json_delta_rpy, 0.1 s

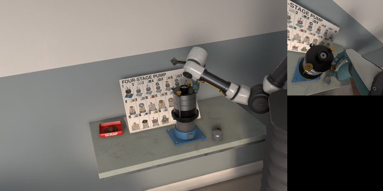R 449 -361 279, 1 0 -100, 7 -100 0, 14, tips 13 31 124, 23 61 125, 6 59 125, -10 43 56, -22 42 51. Base. Camera 247 947 880, 31 -85 -43, -95 -30 -9

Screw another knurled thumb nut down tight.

{"arm": {"grip": 0.20, "thumb": {"thumb_x": 0.5, "thumb_y": -2.5, "thumb_z": 0.1}, "index": {"index_x": 0.1, "index_y": 2.3, "index_z": 0.0}, "middle": {"middle_x": -0.1, "middle_y": 2.4, "middle_z": 0.1}}}
